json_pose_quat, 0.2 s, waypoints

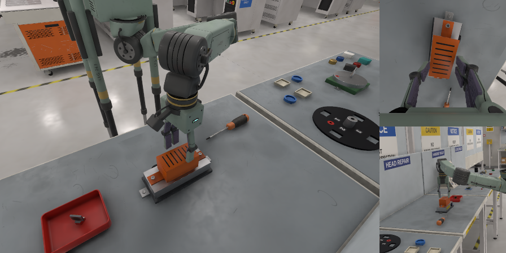R 714 -83 114, 0 -2 -100, -99 -17 1, 58. Base. Camera 1000 -266 499, -60 44 -67, 56 83 4
{"arm": {"position": [0.714, -0.083, 0.114], "rotation": [0.008, 0.764, -0.645, 0.005], "gripper": 0.058}, "base": [0.000, 0.000, 0.000]}

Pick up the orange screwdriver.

{"arm": {"position": [0.707, -0.049, 0.121], "rotation": [0.026, 0.874, -0.484, 0.018], "gripper": 0.050}}
